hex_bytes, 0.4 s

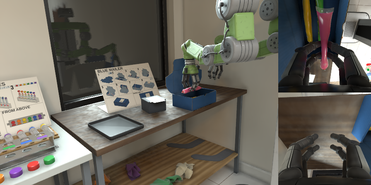R 538 290 1511, -10 99 13, -78 0 -62, 31, tips 19 -24 147, 18 23 146, -18 24 147, -18 -23 147. L 304 307 1262, 3 100 -5, 62 -5 -78, 8, tips 18 12 147, 18 -13 147, -18 -13 147, -18 12 147. Base. Camera 426, -2 24 97, 100 7 0

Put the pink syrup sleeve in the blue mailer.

800800800800800800BFB800800800800800800800800800800800800A80859A606D87E980BF6A800800800800800800800800800800800800800800800
